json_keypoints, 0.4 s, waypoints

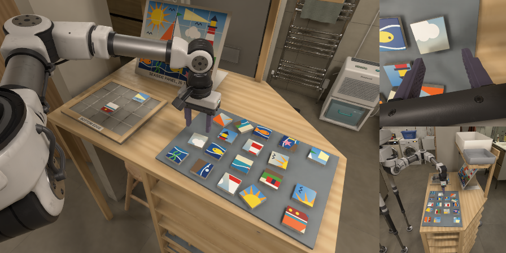R 679 -31 52, 0 -1 -100, -8 100 -1, 54. Base. Camera 222 -266 539, 62 36 -69, 50 -87 -1
{"arm": {"points": [678.7, -30.5, 172.0, 681.5, -68.3, 52.2, 675.8, 5.8, 51.7]}, "base": [0.0, 0.0, 0.000]}

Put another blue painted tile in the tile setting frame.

{"arm": {"points": [660.5, -43.3, 168.2, 662.5, -81.3, 48.4, 658.2, -7.1, 47.9]}}
